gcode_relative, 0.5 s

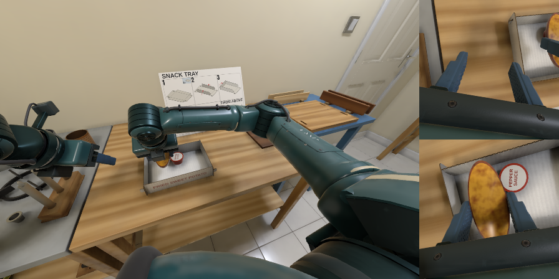R 482 -16 87, 47 -4 -88, -9 -100 0, 49. L 461 142 144, 53 -22 -82, -39 -92 0, 60. Base. Camera 109 -33 420, 72 -30 -62, -39 -92 0

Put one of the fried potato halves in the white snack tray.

T1 G91 G1 X-0.7 Y3.5 Z-8.2 A0.0 B0.0 C0.7 S43.0
